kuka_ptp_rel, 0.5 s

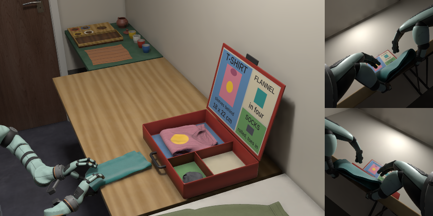R joints 44 40 -57 107 -54 -57 128, 579 -48 788, 84 38 -39, 40 6 91, 60, tips 13 3 104, 18 75 105, 3 76 105. L joints 49 41 -65 106 -50 -65 132, 575 38 781, 84 -37 -39, -40 7 -92, 59, tips 13 -5 104, 18 -76 106, 3 -76 105. Torso joints 124. Base. Camera 352 -1330 1882, 31 80 -51, 93 -38 -2

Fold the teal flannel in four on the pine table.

R: PTP_REL {A1 -0.36, A2 0.11, A3 0.05, A4 0.80, A5 -0.29, A6 -0.32, A7 -0.39}
R: GRIP(40.4)
R: SET_thumb({thumb_x 0.1, thumb_y 8.2, thumb_z 0.0})
R: SET_index({index_x -0.1, index_y -8.9, index_z 0.0})
R: SET_middle({middle_x 0.1, middle_y -8.3, middle_z 0.0})
L: PTP_REL {A1 -1.33, A2 0.57, A3 0.20, A4 2.86, A5 0.04, A6 -1.05, A7 -1.52}
L: GRIP(41.8)
L: SET_thumb({thumb_x 0.1, thumb_y -7.1, thumb_z 0.0})
L: SET_index({index_x -0.1, index_y 6.7, index_z -0.1})
L: SET_middle({middle_x 0.1, middle_y 8.3, middle_z 0.0})
